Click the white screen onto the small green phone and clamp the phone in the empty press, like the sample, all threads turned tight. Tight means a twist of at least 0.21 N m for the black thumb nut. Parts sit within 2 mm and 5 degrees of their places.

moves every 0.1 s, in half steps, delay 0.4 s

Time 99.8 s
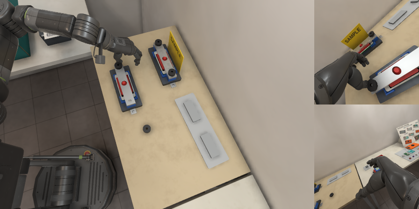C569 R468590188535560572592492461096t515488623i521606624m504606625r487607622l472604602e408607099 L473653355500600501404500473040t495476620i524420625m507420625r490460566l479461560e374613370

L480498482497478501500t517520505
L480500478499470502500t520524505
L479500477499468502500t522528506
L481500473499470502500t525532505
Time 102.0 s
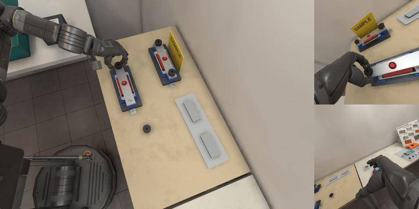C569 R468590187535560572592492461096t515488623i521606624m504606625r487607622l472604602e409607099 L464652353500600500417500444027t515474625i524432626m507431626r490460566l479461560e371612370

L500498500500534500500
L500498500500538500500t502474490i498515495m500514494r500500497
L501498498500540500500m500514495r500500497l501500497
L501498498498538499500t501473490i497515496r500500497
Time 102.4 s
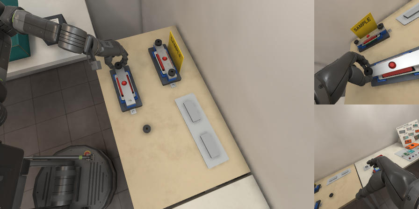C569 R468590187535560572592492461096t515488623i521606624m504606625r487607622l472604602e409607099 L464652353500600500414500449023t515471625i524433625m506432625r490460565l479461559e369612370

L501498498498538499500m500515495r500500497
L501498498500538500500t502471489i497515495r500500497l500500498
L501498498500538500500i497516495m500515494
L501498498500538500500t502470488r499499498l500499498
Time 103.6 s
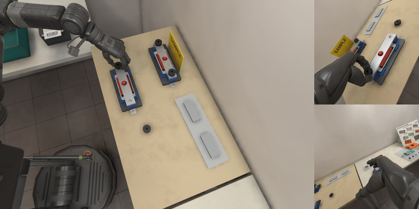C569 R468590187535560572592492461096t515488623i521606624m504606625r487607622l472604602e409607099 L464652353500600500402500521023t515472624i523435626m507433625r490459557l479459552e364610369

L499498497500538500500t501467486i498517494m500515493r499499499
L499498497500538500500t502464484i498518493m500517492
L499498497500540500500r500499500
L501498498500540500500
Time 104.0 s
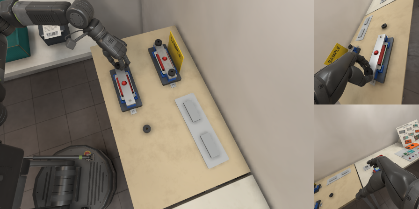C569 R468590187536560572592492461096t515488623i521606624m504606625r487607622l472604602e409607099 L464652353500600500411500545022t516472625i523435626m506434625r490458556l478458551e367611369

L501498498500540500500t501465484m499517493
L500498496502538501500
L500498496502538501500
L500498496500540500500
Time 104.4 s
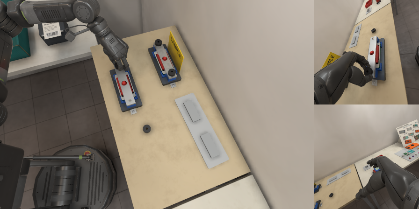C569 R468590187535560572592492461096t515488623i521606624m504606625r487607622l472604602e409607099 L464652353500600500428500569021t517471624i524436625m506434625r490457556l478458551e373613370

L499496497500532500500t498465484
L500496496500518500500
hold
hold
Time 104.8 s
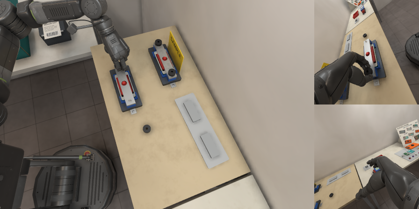C569 R468590187535560572592492461096t515488623i521606624m504606625r487607622l472604602e409607099 L464652353500600500448500585021t518471624i524436625m505435625r490457556l478458551e379615370

Lt497473490i498513496m501512495
Lt498490498i499504499m500504499
Lt500501500i500499500m500499500
L499498497t500501500i500499500
Lt500501499i500498500m500498500
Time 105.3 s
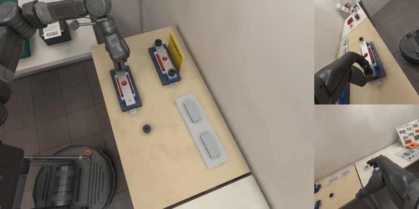C569 R468590187535560572592492461096t515488623i521606624m504606625r487607622l472604602e409607099 L464652353500600500454500589021t518471624i524436625m505435625r490457556l478458551e381616371

Lt500501499i500497500m500497500
Lt499505499i500494500m500494500r500501501l500501501
Lt498509500i500491500m501491500r500500503
Lt497507500i500493500m501494500r500501504l500501504
Lt497503500r500503504l501501503
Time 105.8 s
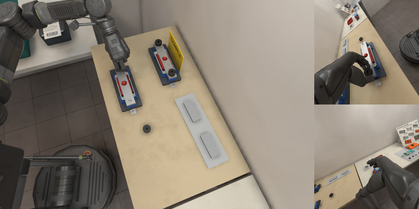C569 R468590187536560572592492461096t515488623i521606624m504606625r487607622l472604602e409607099 L464652353500600500455500589026t519475625i524434625m505434625r490457556l478458551e381616370

Lt498500500r500502506l501501506
Lr500500504
Lr500499504l500501504
Lr500500502l500500502
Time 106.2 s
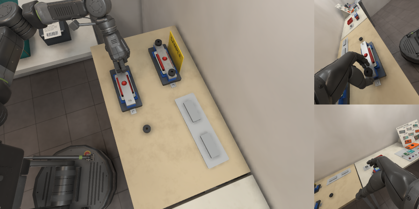C569 R468590187535560572592492461096t515488623i521606624m504606625r487607622l472604602e409607099 L464652353500600500455500589041t517482624i524426625m505425625r490457558l478459552e381616370

hold
Lr500501501
hold
hold
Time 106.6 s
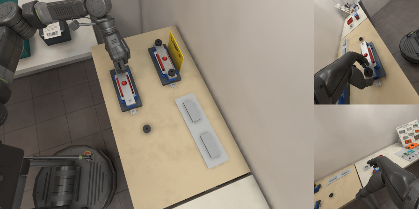C569 R468590187535560572592492461096t515488623i521606624m504606625r487607622l472604602e409607099 L464652353500600500454500589042t515482624i524425625m506425625r490459565l478461558e381616370

L501498498500490500500t500499500m501500500
L501498498500478500500
L498498499500460500500
L498498499500448500500
L498498499500436500500
L499498497500428500500e450488495
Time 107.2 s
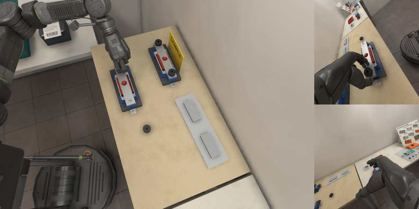C569 R468590187535560572592493461096t515488623i521606624m504606625r487607622l472604602e409607099 L464652353500600500449500586042t515481624i524425625m506425625r490460566l478461559e379615370

L499496497500424500500
L501496498501424498500
L501498498500424500500
L501498498500424500500
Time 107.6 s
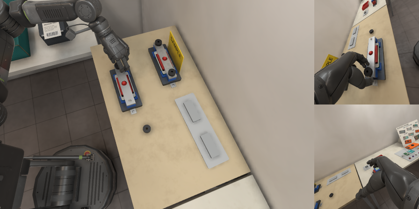C569 R468590187535560572592492461096t515488623i521606624m504606625r487607622l472604602e409607099 L464653353500600500423500564041t515481624i524425625m507425625r490460566l478461559e373613370

L501498498500424500500
L501498498500426500500
L501498498500432500500
L501498498500438500500
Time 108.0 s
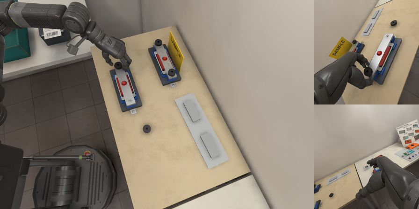C569 R468590187536560572592492461096t515488623i521606624m504606625r487607622l472604602e409607099 L464652353499600500401499512041t515481624i524425625m507425625r490460566l478461559e364610369

L500500500501448498500
L502498501501458498500
L500498500500470500500
L501498498499478502500
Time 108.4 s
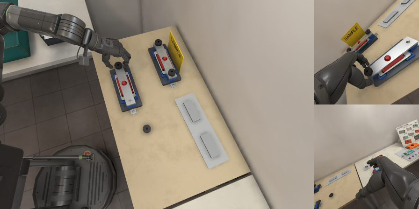C569 R468590187536560572592492461096t515488623i521606624m504606625r487607622l472604602e409607099 L464652353500600500404500471041t515481624i524425625m507425625r490460566l478461559e365609369

hold
L501498498500496500500
hold
hold
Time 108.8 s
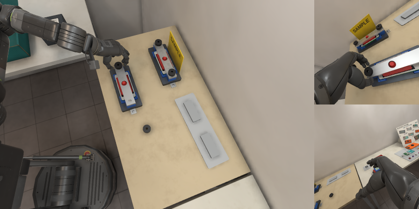C569 R468590187536560572592492461096t515488623i521606624m504606625r487607622l472604602e409607099 L464652353500600500416500446041t515481624i524425625m507425625r490460566l478461559e370611370

L500500500
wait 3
Lt500496500i500505500m500505500
hold
Lt500496500i500505500m500505500
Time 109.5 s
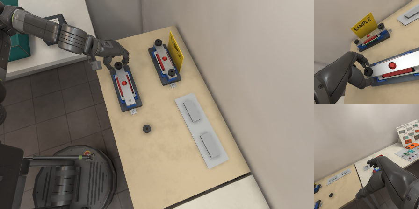C569 R468590187535560572592492461096t515488623i521606624m504606625r487607622l472604602e409607099 L464652353500600500417500444041t515481624i524425625m507425625r490460566l478461559e370611370

Lt500496500i500505500m500505500
Li500505500m500505500
Lt500497500i500505500m500505500
Lt500496500i500502500m500499500
Li500499500
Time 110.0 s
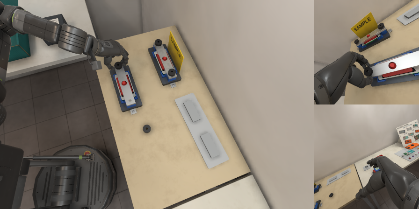C569 R468590187535560572592492461096t515488623i521606624m504606625r487607622l472604602e409607099 L464652353500600500417500444032t515477624i524430625m507430625r490460566l478461559e370611370

L498498499500508500500t499500500i500501500m500502499
L500498500500522500500t501488497i499509498m499509497r500500499l501500499
L500498500500532500500t502475491i498516495m499516494r500500497l500500497
L500498500500538500500t504466485i497519493m499518492l501500497e477498496
L498498499500538500500m499516493r500500497
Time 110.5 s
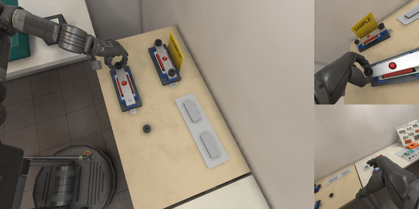C569 R468590187535560572592492461096t515488623i521606624m504606625r487607622l472604602e409607099 L464652353500600500417500444027t515474624i524433626m507431626r490460566l478461559e370611370

L498498499500538500500t500467486i497519493m499517493r500500497l501499498
L501498498500540500500l500500498
L501498498500540500500t497468486m501516494r500500497l500500498
L499498497500540500500t495467486m501515494r500500497l500500498
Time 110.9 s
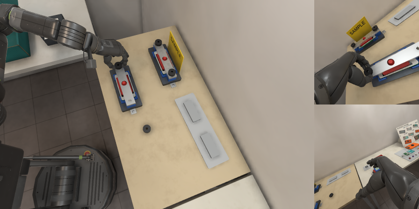C569 R468590187535560572592492461096t515488623i521606624m504606625r487607622l472604602e409607099 L464652353500600500408500460022t518472624i524435625m506435625r490460564l479460557e367610369

L499498497500540500500
L499498497500540500500t494467486r500499498l500499498
L499498497500540500500
L499498497500536500500t493467486r500499498
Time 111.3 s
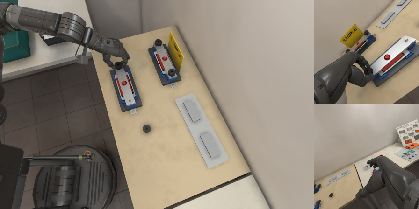C569 R468590187535560572592492461096t515488623i521606624m504606625r487607622l472604602e409607099 L464652353500600500401500485021t521471624i523435625m505437625r490460561l479460554e364610369

L500498496500526500500
L500498496500518500500t491467485r499499499l500499499
L499498497500514500500
L499498497499516502500
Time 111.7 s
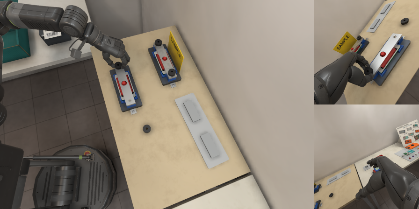C569 R468590187535560572592492461096t515488623i521606624m504606625r487607622l472604602e409607099 L464652354500600500401500510021t521471624i523434625m505436625r490460558l479459552e363610368

L499498497499516502500t490467485r500498499
L499498497500516500500
L499498497500514500500t489467485
L499498497500514500500
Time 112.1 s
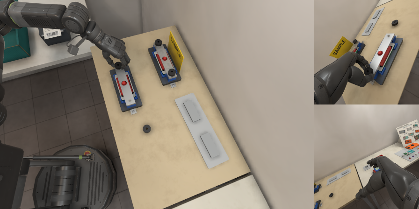C569 R468590187535560572592492461096t515488623i521606624m504606625r487607622l472604602e409607099 L464652354500600500403500525021t521471624i523434625m505436625r490459557l478458551e364610369

L499498497500516500500t488467485i499519493
L501498498500498500500
Lt487467485
hold
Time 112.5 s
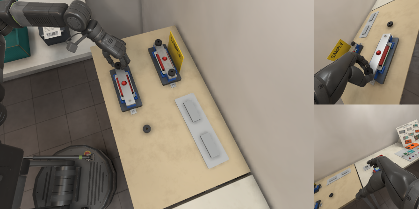C569 R468590187535560572592492461096t515488623i521606624m504606625r487607622l472604602e409607099 L464652353500600500405500532021t521471624i522434625m505436625r490457556l478458551e365610369

hold
Li497517494
Lt494478492i498511497m500510496
Lt498495498i500503499m500503499
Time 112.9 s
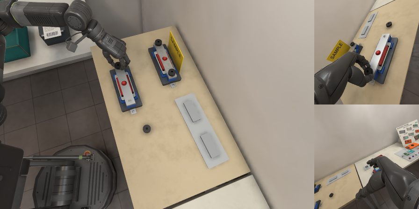C569 R468590187536560572592492461096t515488623i521606624m504606625r487607622l472604602e409607099 L464652353500600500405500532021t519471624i524435625m505436625r490457556l478458551e365610369

Lt500501500i500499500m500499500
Lt499501500i500499500
Lt498501500i500498500m500498500
Lt498502500i500498500m500497500
Lt497506500i500493500m500492500r500501502l500501501
Lt496508500m501492500r500503503l500500503
Lt497506500r500501505l500501503
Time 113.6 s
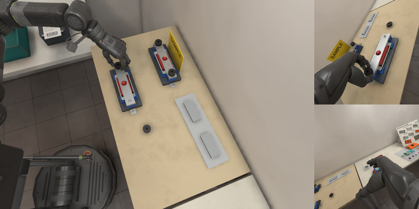C569 R468590187536560572592492461096t515488623i521606624m504606625r487607622l472604602e409607099 L464652353500600500405500533026t520474624i524433625m505434625r490457556l478458551e365610369

Lt498502500m501498500r500501503l501502506
L499490497t499501500i500498500m501498500r500499505
L499468497r500501505l500500503
L505450487500496500500r500501505l500500502
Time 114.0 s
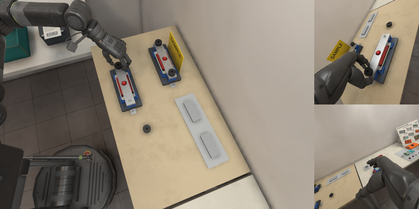C569 R468590187535560572592492461096t515488623i521606624m504606625r487607622l472604602e409607099 L464652353500600500406500533039t517480624i524427625m505427625r490459558l478459553e365610369

L521446459500486500500
L534458427500476500500
L544480405500468500500l501500501
L549498397500464500500
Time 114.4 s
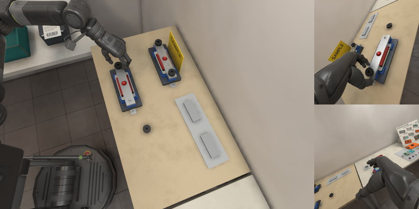C569 R468590187536560572592492461096t515488623i521606624m504606625r487607622l472604602e409607099 L464647353500600500405500532043t515482624i524425625m506424625r490460565l478460558e366611369

L551508393500464500500
L550508390500464500500
L549510392500464500500e633532480
L549508392500462500500
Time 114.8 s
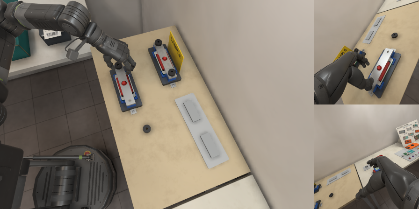C569 R468590187536560572592492461096t515488623i521606624m504606625r487607622l472604602e409607099 L470643339500600500401500517043t515482624i524425625m507424625r490460566l479461559e374613370

L548508394500462500500
L549510392500464500500
L548510394501464498500
L545514399501466498500
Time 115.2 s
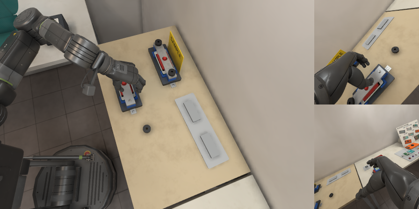C569 R468590187536560572592492461096t515488623i521606624m504606625r487607622l472604602e409607099 L480645319500600500400500493043t515482624i524425625m507424625r490460566l479461559e397619369

L534532418500472500500e588512428
L524546445500482500500
L510548474500490500500
L502540492
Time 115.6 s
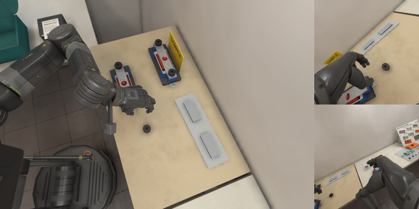C569 R468590187535560572592493461096t515488623i521606624m504606625r487607622l472604602e409607099 L491647296500600500406500466043t515482624i524425625m507424625r490460566l479461559e431625353

L497522501
hold
hold
hold
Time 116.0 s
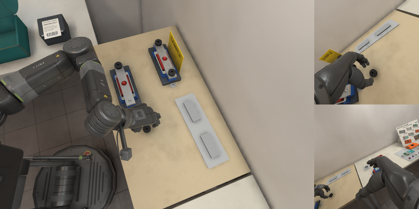C569 R468590187535560572592493461096t515488623i521606624m504606625r487607622l472604602e408607099 L494656288500600501409500458043t515482624i524425625m507424625r490460566l479461559e437628346

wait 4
L496498503
hold
hold
hold
L501514503
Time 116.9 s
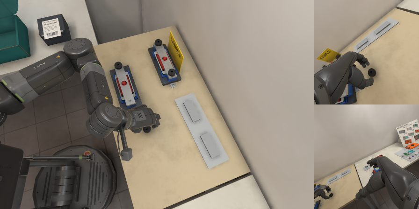C569 R468590187535560572592493461096t515488623i521606624m504606625r487607622l472604602e408607099 L494657288500600500409500458043t515482624i524425625m507424625r490460566l479461559e437629346

L501528503498498499500
L501536503
L499530502
L499518502
L497506501
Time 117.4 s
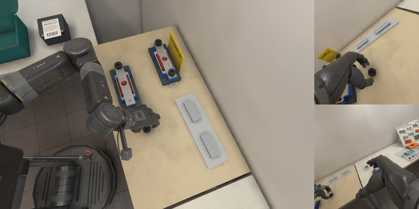C569 R468590187535560572592493461096t515488623i521606624m504606625r487607622l472604602e408607099 L494658289500600500409500458043t515482624i524425625m507424625r490460566l479461559e436629347

hold
Lt500498500i499503500m500503500
Lt500496500i499505500m500505500
L499498502m500505500
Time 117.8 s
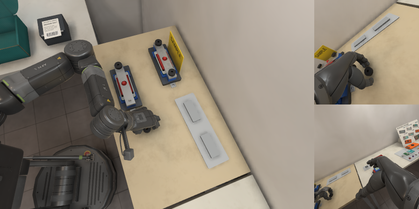C569 R468590187535560572592493461096t515488623i521606624m504606625r487607622l472604602e408607099 L494664289500600500410500457043t515482624i524425625m507424625r490460566l479461559e435632347

Lt500496500i500505500m500505500
Lt499496500i500505500m500505500
Li500505500m500505500
Lt500497500i500505500m500505500
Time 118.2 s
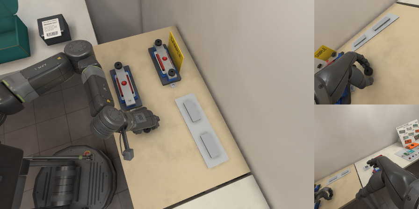C569 R468590187535560572592493461096t515488623i521606624m504606625r487607622l472604602e408607099 L494664289500600500410500457036t516479624i523429625m506428625r490460566l479461559e435632347

Lt500496500i500505500m500505500
Lt500501500i500503500m500503500
Lt500496499i500501499m500502499r500500499
Lt501491498i500502499m500503498r500500497l500500498
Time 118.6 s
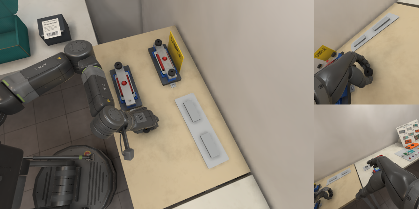C569 R468590187535560572592493461096t515488623i521606624m504606625r487607622l472604602e408607099 L494664289500600500410500457027t515476624i523434625m506434626r490460566l479461559e435632347

Lt501486497i499504499m500504498
Lt501488498r500500497l501500497
Li499506499m499506498r500500497
Lr500500497l501500498
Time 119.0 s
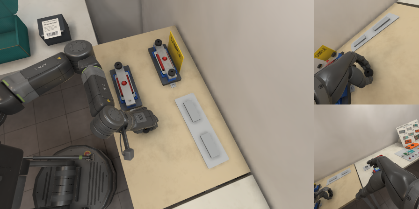C569 R468590187535560572592493461096t515488623i521606624m504606625r487607622l472604602e408607099 L494664289500600500410500457026t515477624i524436625m507436626r490460566l479461559e435632347

Lr500500497l500500498
Lr500500497l500500498
hold
Lt501489497r500499497l500499498
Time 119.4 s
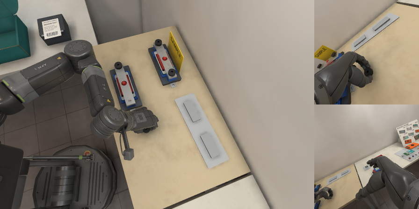C569 R468590187535560572592493461096t515488623i521606624m504606625r487607622l472604602e408607099 L494664289500600500410500457024t515475624i523436626m506435625r490460562l479460556e435632347

hold
L497484501
L496460503t500489498r499499499l500499498
L488438516500494500500e502466508
L472428542500482500500e485440526
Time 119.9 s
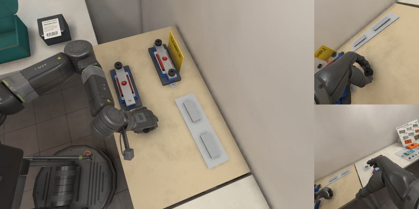C569 R468590187535560572592493461096t515488623i521606624m504606625r487607622l472604602e408607099 L494664289500600500410500457024t515475624i524436626m506435625r490460559l479460554e435632347

L455436569500470500500r500498499e462424543
L442448587500462500500e441422552
L439464592500460500500e433434550
L444472588500460500500e431446546
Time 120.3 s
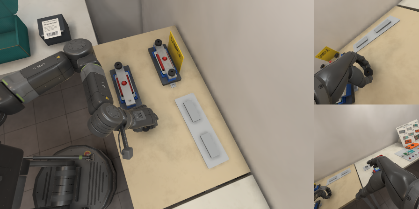C569 R468590187535560572592493461096t515488623i521606624m504606625r487607622l472604602e409607099 L494658290500600500410500456024t515475624i524436626m506435625r490459557l478459551e436629347

L455486569500468500500e447466530
L471502543500480500500e465488517
L487514520501492503500e483500509
L496510507
